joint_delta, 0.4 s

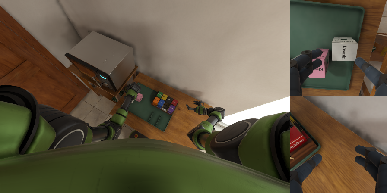R joints 51 9 61 46 -106 -5, 455 -402 104, 66 30 -69, 42 -91 0, 66, tips 0 -42 145, 12 41 146, -12 41 146. L joints -16 2 84 -40 -81 -95, 483 175 117, 0 -1 -100, 43 90 -1, 66, tips 0 42 145, 12 -41 146, -12 -41 147. Torso joints 795. Base. Head 5 66. Camera 92 4 1017, 40 4 -91, 9 -100 0

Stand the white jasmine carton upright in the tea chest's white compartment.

R500500501500500500501t500500500i500500500m500500500 L517502487494498516501t500499500i500500500m500500500
